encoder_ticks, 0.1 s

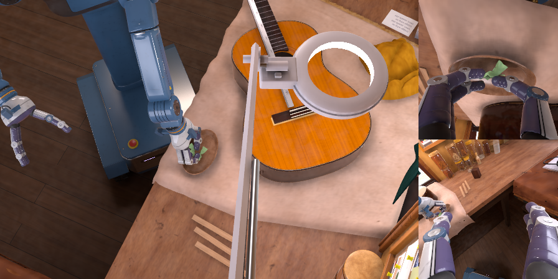R joints 168 62 135 19 22 20, 566 -262 198, 82 30 -50, 20 -95 -23, 126, tips 0 -75 146, 12 74 147, -12 74 147. L joints 120 -19 72 -10 -37 -12, 673 123 23, 22 20 -95, -79 61 -6, 10, tips 0 14 129, 12 -13 131, -12 -12 131. Torso joints 785. Camera 1309 52 1468, -42 8 -91, 35 93 -8
3954,2755,3583,2259,2302,2278,126,0,-75,146,12,74,147,-12,74,147,3412,1829,2869,1938,1631,1912,10,0,14,129,12,-13,131,-12,-12,131,785

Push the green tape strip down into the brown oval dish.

3953,2754,3582,2257,2302,2280,126,0,-75,146,12,74,147,-12,74,147,3420,1831,2861,1970,1612,1909,10,0,14,130,12,-13,131,-12,-12,131,785
